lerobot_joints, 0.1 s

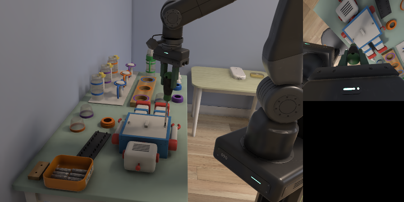R joints 39 13 106 0 61 124, 282 -263 250, 0 0 -100, 29 -96 0, 31. Torso joints 430. Base. Camera 776 386 585, -49 -75 -45, -85 53 4
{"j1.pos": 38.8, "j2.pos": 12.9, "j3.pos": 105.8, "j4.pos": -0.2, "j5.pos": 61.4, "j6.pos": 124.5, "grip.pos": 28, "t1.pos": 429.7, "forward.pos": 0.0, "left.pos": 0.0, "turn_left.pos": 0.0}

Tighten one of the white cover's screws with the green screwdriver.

{"j1.pos": 38.8, "j2.pos": 13.3, "j3.pos": 106.4, "j4.pos": -0.1, "j5.pos": 60.5, "j6.pos": 151.4, "grip.pos": 19, "t1.pos": 429.2, "forward.pos": -0.2, "left.pos": -0.1, "turn_left.pos": 0.0}
